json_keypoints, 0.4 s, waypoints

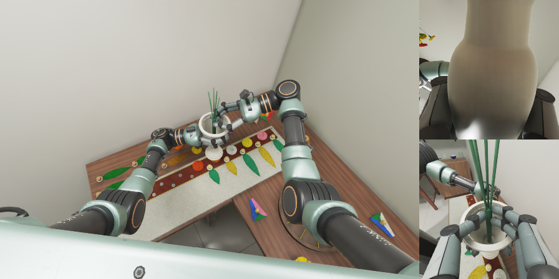R 540 33 298, -21 89 -39, 97 24 3, 7, tips 0 -13 145, 12 12 146, -12 10 146. L 545 2 249, 17 -96 20, 98 17 -2, 45, tips 0 35 144, 12 -24 145, -12 -31 145. Base. Camera 125 8 823, 54 6 -84, 12 -99 0
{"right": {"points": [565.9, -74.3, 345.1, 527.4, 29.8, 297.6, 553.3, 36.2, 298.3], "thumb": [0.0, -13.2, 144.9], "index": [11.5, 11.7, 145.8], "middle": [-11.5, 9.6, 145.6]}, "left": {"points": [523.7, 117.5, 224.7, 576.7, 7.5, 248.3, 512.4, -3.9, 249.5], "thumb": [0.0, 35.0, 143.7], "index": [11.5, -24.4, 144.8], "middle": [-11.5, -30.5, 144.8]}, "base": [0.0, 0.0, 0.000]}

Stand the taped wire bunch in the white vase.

{"right": {"points": [565.0, -69.1, 353.8, 530.9, 30.3, 295.0, 550.2, 35.2, 295.4], "thumb": [0.0, -4.4, 141.3], "index": [11.5, 4.2, 143.2], "middle": [-11.5, 5.6, 144.1]}, "left": {"points": [523.8, 117.9, 225.9, 569.3, 6.5, 249.4, 520.0, -2.2, 250.2], "thumb": [0.0, 9.4, 137.7], "index": [11.5, -13.4, 143.5], "middle": [-11.5, -6.4, 137.7]}}
